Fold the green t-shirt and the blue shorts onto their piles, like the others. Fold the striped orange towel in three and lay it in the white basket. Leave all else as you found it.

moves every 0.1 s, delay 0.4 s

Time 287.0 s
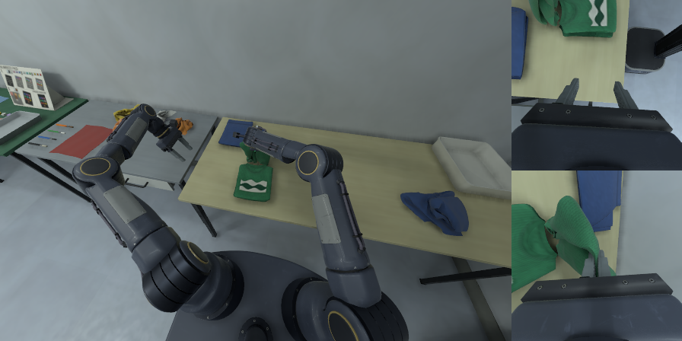C553 R504656417509569572509428568004e542584317 L420651388549587490479500402066e395596316 E512552

R498515476502500500500
R498516475502500500500
R498516476502500500500
R497517476503500499500
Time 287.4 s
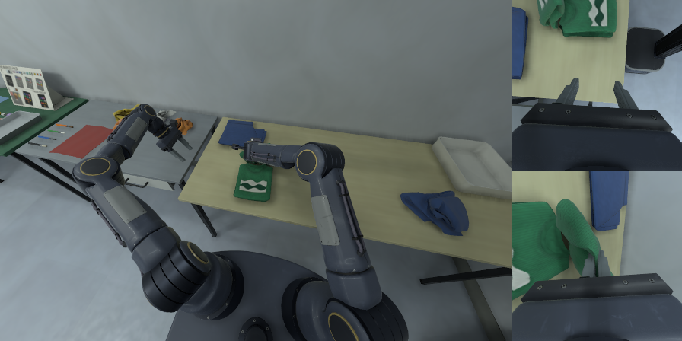C553 R503664408510567574509426566004e539580315 L420651388549587490479500402066e395596316 E512552

R498516476503501499500
R498517476504500500500
R498516477504500500500
R498517477505500499500e491509502
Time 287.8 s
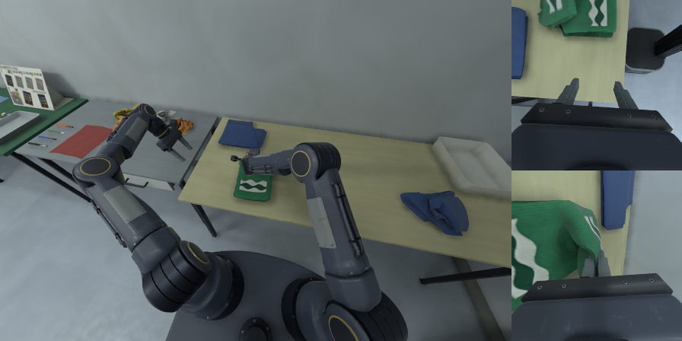C553 R501671398510564576508424564004e535578313 L420651388549587490479500402066e395596316 E512552

R497515477505500499500
R498515477506500499500
R498515476506500499500
R498514476506500499500
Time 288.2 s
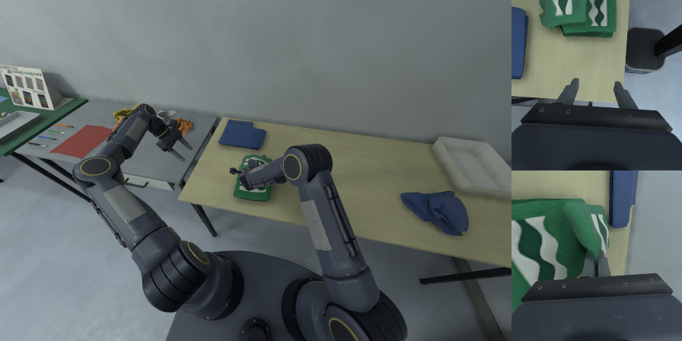C553 R500678389510560579508420559004e530580313 L420651388549587490479500402066e395596316 E512552

R498512476506500500500
R498509479505500500500
R499506484504500499500
hold
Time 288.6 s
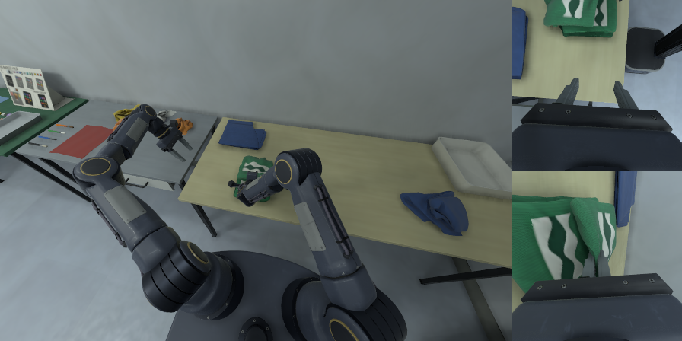C553 R499685379511553584507415553004e525585313 L420651388549587489479500402066e395596316 E512552

R501500496501501500500
R501499499
hold
hold
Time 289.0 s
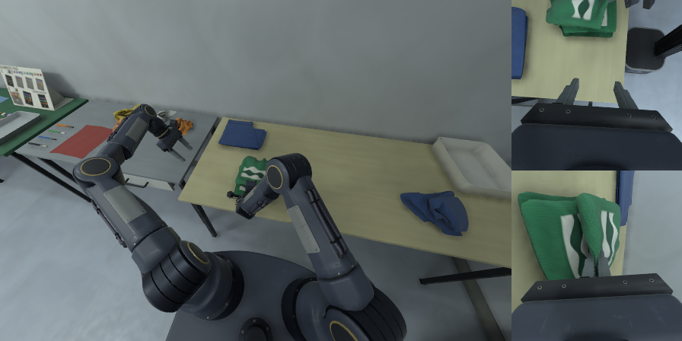C553 R498688373511548587506413548004e521588313 L420651388549587490479500402066e395596316 E512552

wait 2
R500499496
R500500493501500500500
R500501490502500500500
R499501487
R499501486502500500500
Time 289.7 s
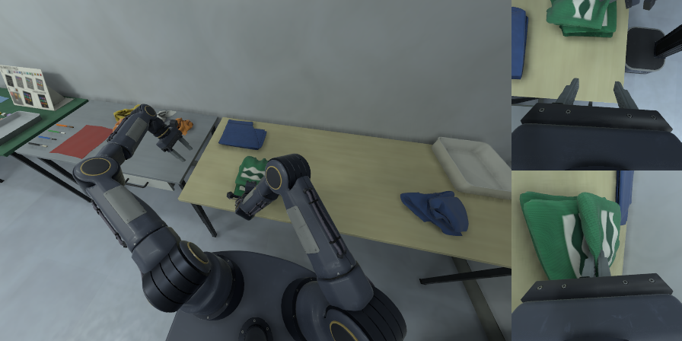C553 R498688373512549587507413548004e521588313 L420651388549587490479500402066e395596316 E512552

R499502486
R499502488502500500500
R500501491
R500500495
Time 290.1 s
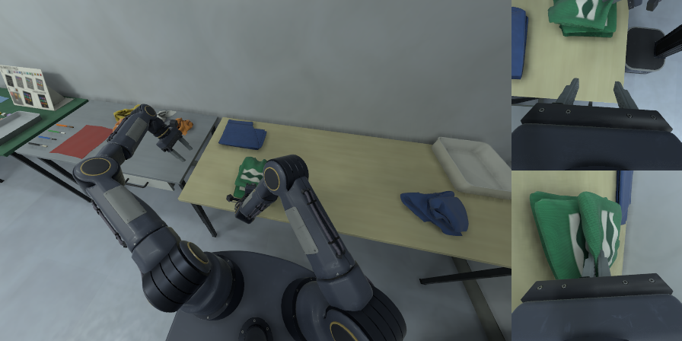C553 R497689369512547587507412547004e519589312 L420651388549587490479500402066e395596316 E512552

hold
hold
hold
R500499496
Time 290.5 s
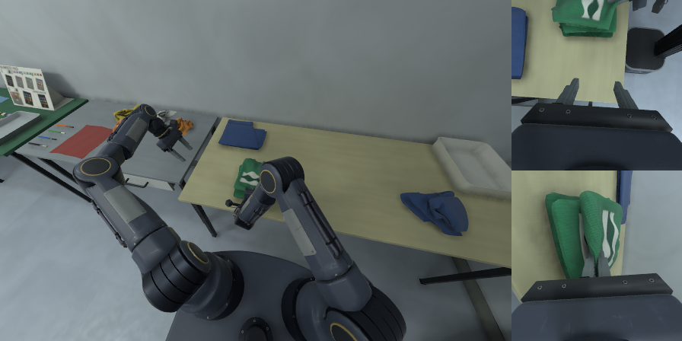C553 R497690365512545588506411545004e517590311 L420651388549587490479500402066e395596316 E512552

R500500493
R500500491
R500500491
R500500494
hold
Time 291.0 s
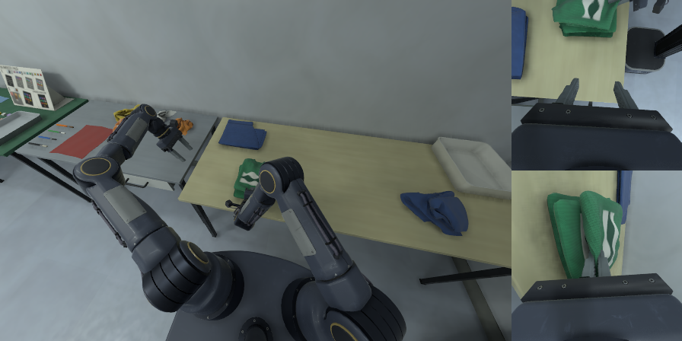C553 R497690364512545588507411545004e517590311 L420651388549587490479500402066e395596316 E512552

hold
R501498499500500500522
R501496499
hold
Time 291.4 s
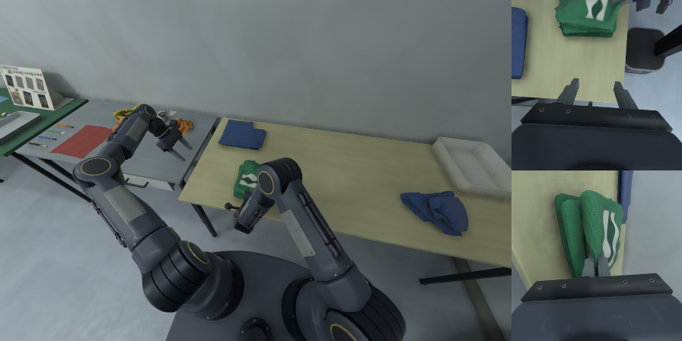C553 R496690361512545588506411545004e516590311 L420651388549587490479500402066e395596316 E512552

hold
hold
hold
hold
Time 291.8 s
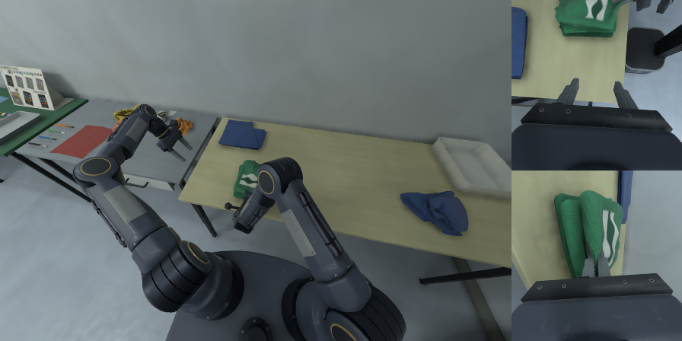C553 R497690361512546588506411545007e516589311 L420651388549587490479500402066e395596316 E512552

hold
R500499492499500500500
R499499484497500500500
R497499475494500501500
R497499470491500501500
R497496471487500502500
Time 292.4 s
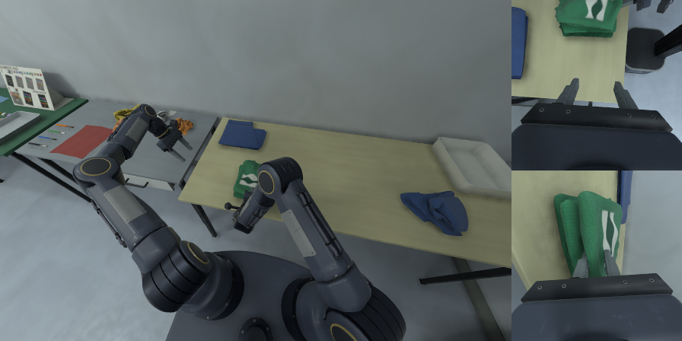C553 R497690361512546588506411545026e516589310 L420651388549587490479500402066e395596316 E512552

R499491477485500502500
R506483487485500502500
R512476494487500502500
R515473498490500502500
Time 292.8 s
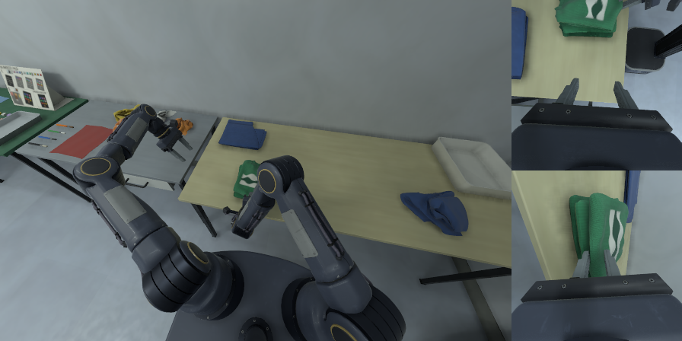C553 R495689351511555583507416554026e518583309 L420651388549587490479500402066e395596316 E512552

R516472499491500501500
R518473500491500501500
R519473500491500501500
R522477500491500501500
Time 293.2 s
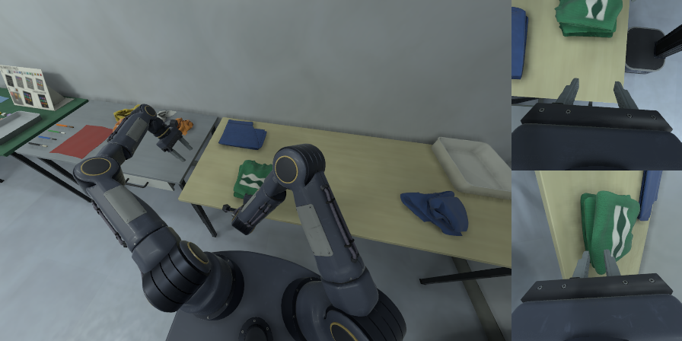C553 R498682346509570570510429570026e530569307 L420651388549587489479500402066e395596316 E512552

R524478501491500501500
R526482502492500501500
R528483504492500501500
R529485504493500501500
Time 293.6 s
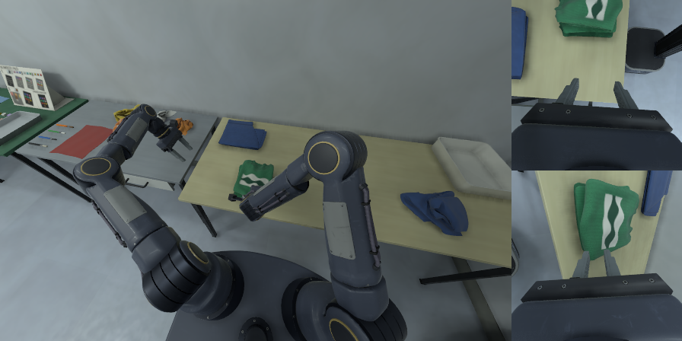C553 R505671346508579561510439578026e545557302 L420651388549587490479500402066e395596316 E512552

R530487505494500501500
R530489505494500501500
R530489506494500501500
R530490506494500500500
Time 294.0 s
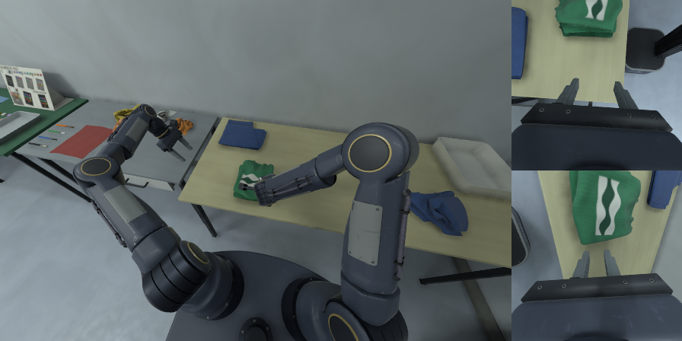C553 R516663348507586551511449585026e558551296 L419651388549587490479500402066e395596316 E512552

R530491506494500500500
R525493505496500501500
R519495503497500501500
R510497501
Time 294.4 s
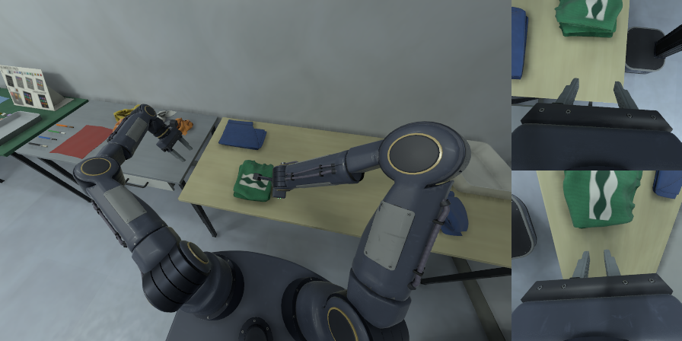C553 R528659351505590543512457589026e570549292 L419651388549587490479500402066e395596316 E512552

hold
hold
hold
hold
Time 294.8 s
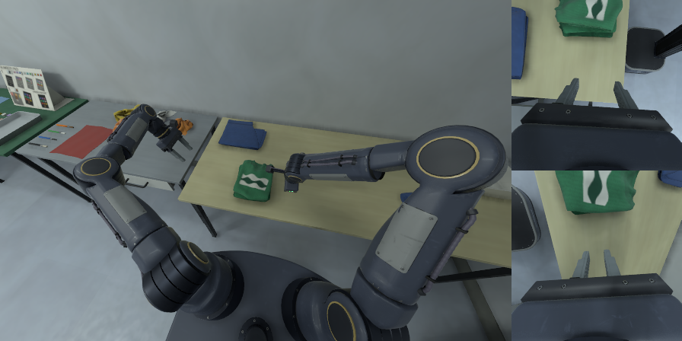C553 R538656353504593537512463592026e577550289 L419651388549587490479500402066e395596316 E512552

B500498500
B502494500
B504487500
B506480500
B508473500
B510467500
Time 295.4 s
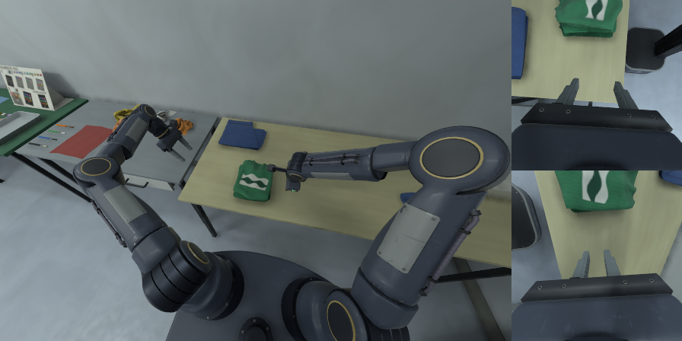C553 R538656353505593537512463592026e578550289 L420651388549587490479500402066e396596316 E512552

B512459500
B513454500
B515449500
B516445500
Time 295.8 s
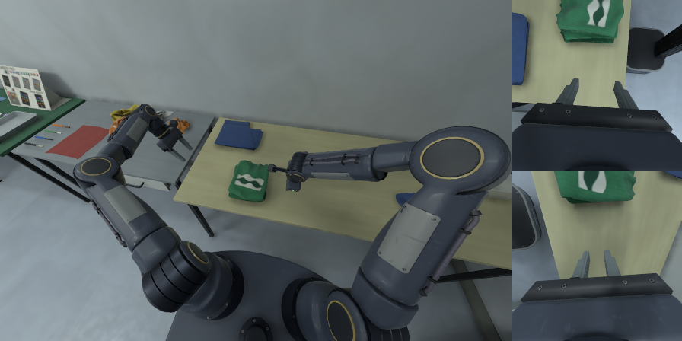C553 R538656353505593537512463592026e580550290 L420651388549587490479500402066e397596316 E512552

B517440500
B518436500
B520434500
B521430500
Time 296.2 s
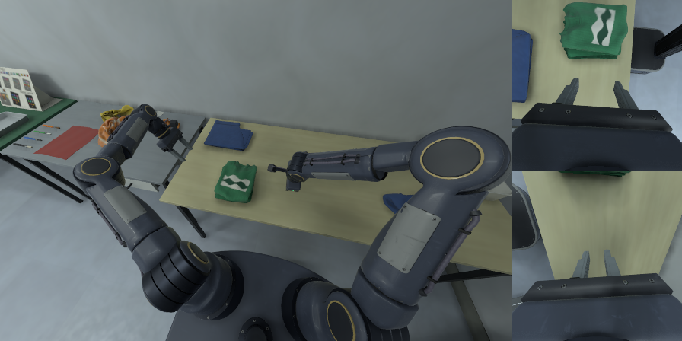C553 R538656353505593537512463592026e581550290 L420651388549587490479500402066e398596316 E512552

B521429500
B521428500
B522426500
B521429500
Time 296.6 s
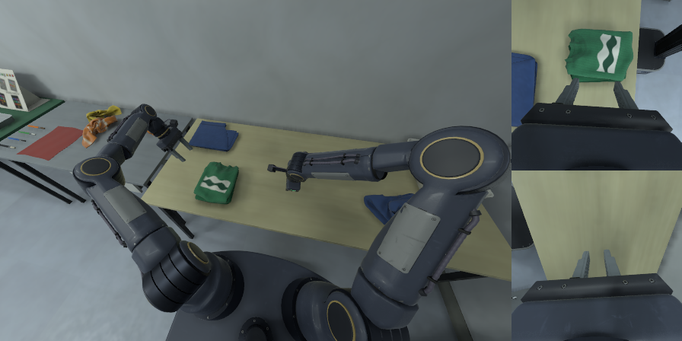C553 R538656353505593537512463592026e581550290 L420651389549587490479500402066e399596317 E512552

B520429500
B520431500
B519433500
R502500499 B518439500
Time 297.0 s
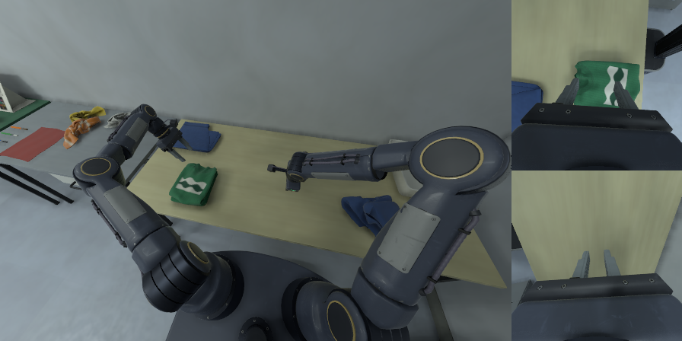C553 R538656353504593537512463592026e581550290 L419651388549587490479500402066e398596316 E512552

B518441500
B517445500
B515449500
B513455500
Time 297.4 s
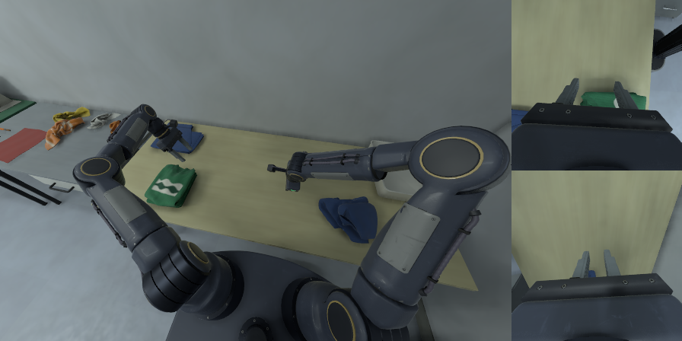C553 R537656353504593537512463592026e580550290 L419651388549587490479500402066e397596316 E512552

B510463500
B509468500
B507474500
B506482500
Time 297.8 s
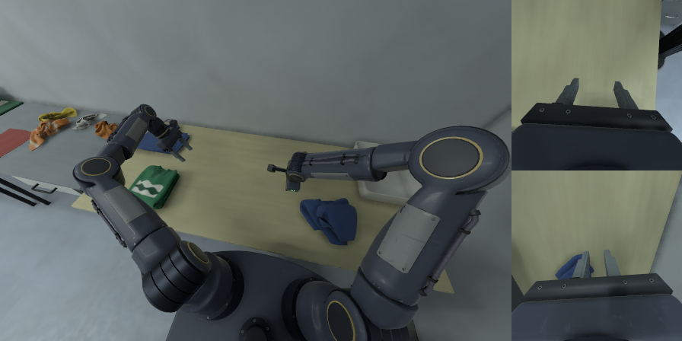C553 R537656353504593537512463592026e578550289 L419651388549587489479500402066e396596316 E512552

B504489500
hold
hold
hold
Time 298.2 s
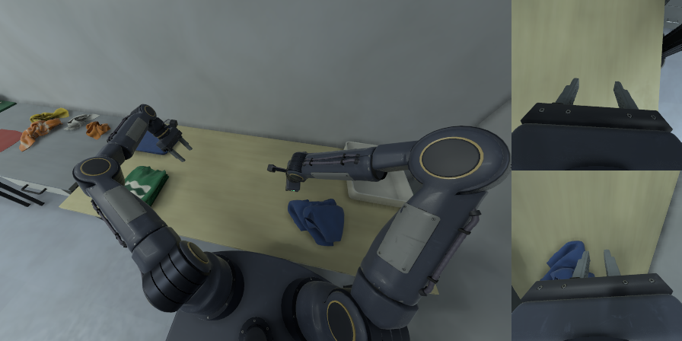C553 R537656353504593537512463592026e577550290 L419651388549587490479500402066e395596316 E512552

E490505
E466516
E439530
E423538
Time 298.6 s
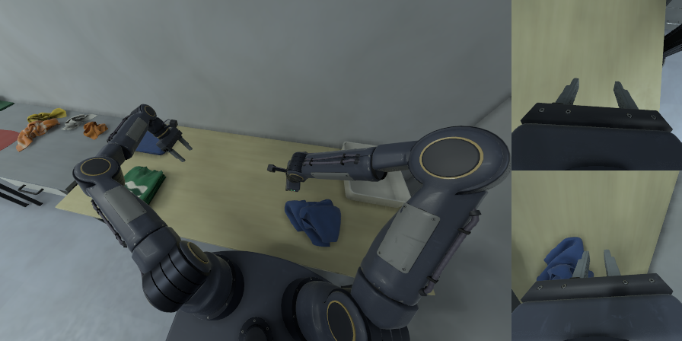C553 R538656353504593537512463592026e577550289 L419651388549587490479500402066e395596316 E512552

E431534
hold
hold
hold
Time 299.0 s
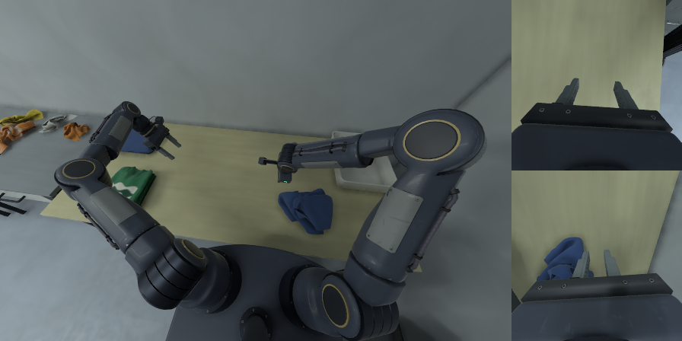C557 R519655358499593537498463593026e567548301 L396650375550587497494500400066e383594300 E503556

hold
hold
hold
hold
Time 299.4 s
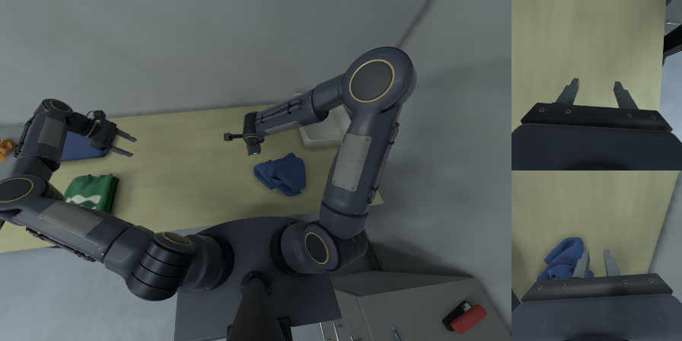C562 R494653361492593536480463591026e552546314 L370648354550587507513500401066e372593278 E492562

R506500498499500500500 L511500499
R512500497498500500504 L523502498500500501497
R519500497497501500500 L537504498
R524500496496501500506 L546505498500500501500
R526501496495501500500 L550506498500500501500
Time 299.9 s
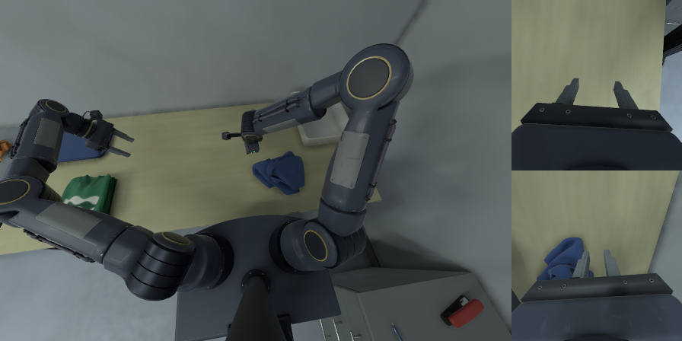C562 R494653361492593536480463591026e553546314 L371648354550587507514500401066e371592277 E492562

R526501496495501500503 L550506497e500494495
R526501495495501500500 L551507497500500501500e501495498
R525500495495501500500 L550506498e503494503
R526500496495501499500 L551506498500500501500e504494506
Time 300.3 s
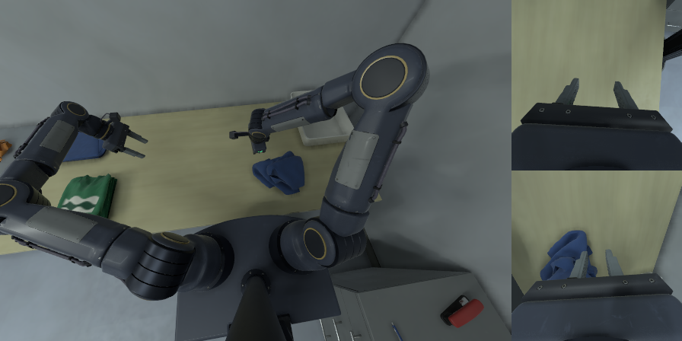C562 R503653359492595531481468593032e559546313 L388651353548588507514500401066e371588273 E492562

R526501495495501499505 L552506498500500501497
R525501495496501500500 L551506497
R526501495496501500503 L550506497500500501500
R526500496495501500500 L549507497
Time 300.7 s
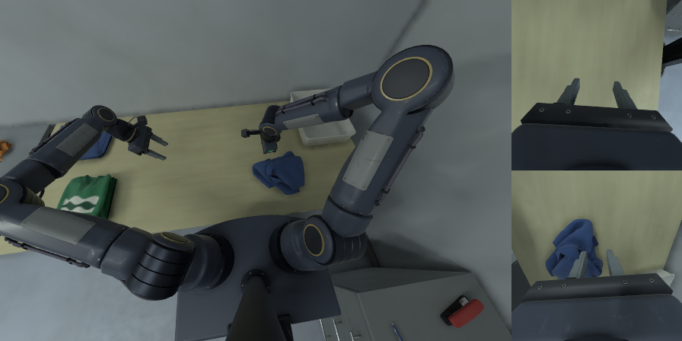C562 R513654358493597524482475595035e566546310 L409654353547588506514500401063e372585273 E492562

R526500496495501500500 L551507498500500501500
R525501496495500500500 L550507498e512499523
R525501495495500499505 L550506498500500501497e513500525
R525500495495501499500 L550506497
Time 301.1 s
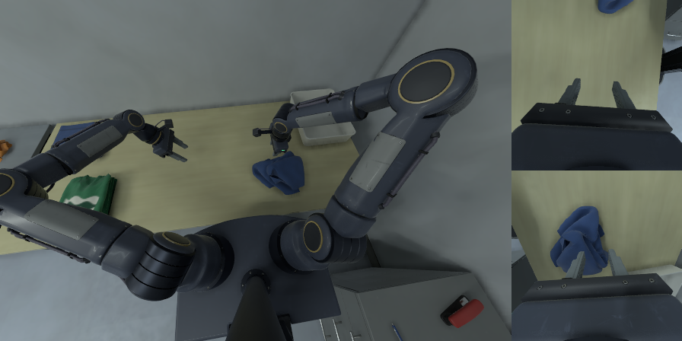C562 R523654356493598517484482597043e573546307 L430657352545589506514500401060e375582279 E492562

R524500495496501500500 L550506498500500501500
R525501495495501500500 L550507497500500501496
R526500495495501500505 L551507498
R525500496495501499500 L550506498500500501500
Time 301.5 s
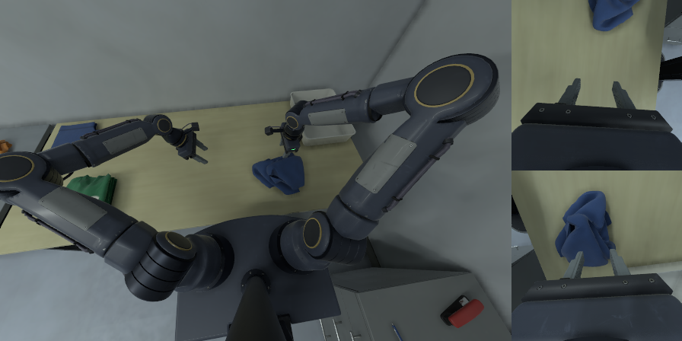C562 R534655354494599510484489598048e578546305 L451660351544590506514500401060e381581289 E492562

R524500496496501499500 L549506498e530500530
R519500496496501500500 L538505498e525502523
R514500496 L528503498e519502516
R507500497 L514501498501500501500e511501509
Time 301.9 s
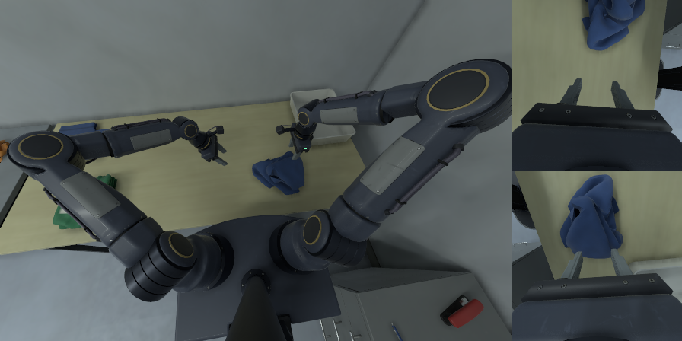C562 R544655353494600503486496599053e583546302 L472664350543590506514500401056e392579302 E492562

R502499498 L504500498e504502504
R500499499500500499500 L500499499500500500500e500501501
Le499501500
hold
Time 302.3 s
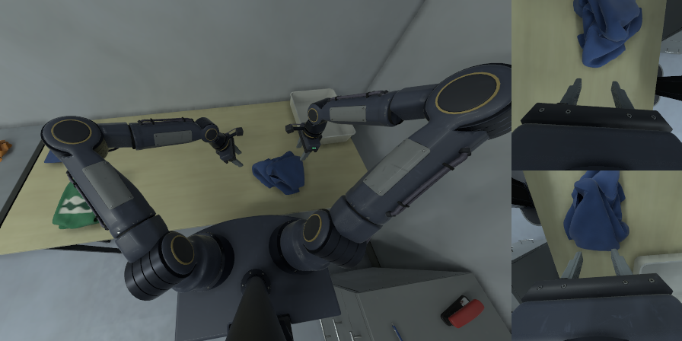C562 R550655351494600500486499599053e585547300 L485665350542591506514500401056e400579309 E492562

hold
hold
L499500499
R499499500
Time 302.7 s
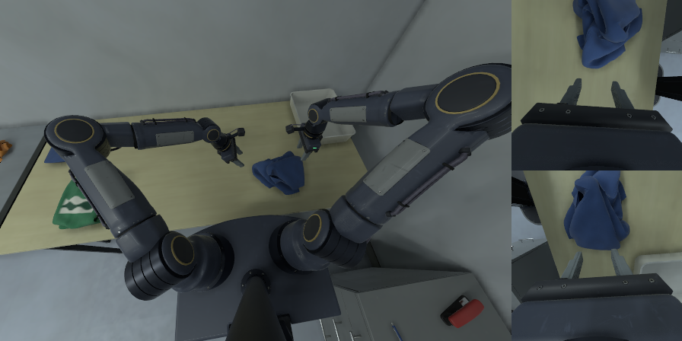C562 R550655352495600500486500599053e585547300 L485665350542591506514500401056e400579309 E492562

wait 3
L500499498499497499500
L501499497497494497504
L502499496494490495500
L503499496493488494507
L503499495492487494500
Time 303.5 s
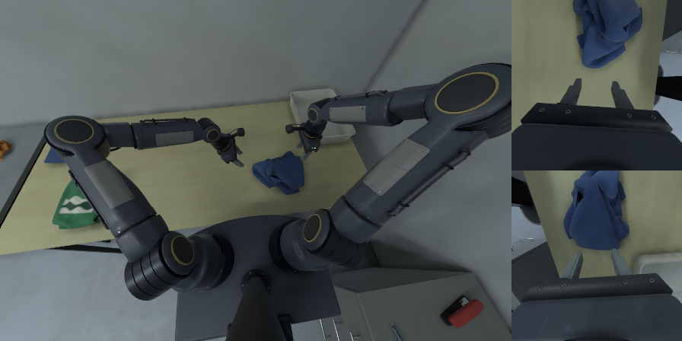C562 R550655352495600500486500599053e585547300 L485665350542591506515499401056e400579309 E492562

L503499495492486493504
L504499495492486493500
L504499495492486494503
L504499495492486494500
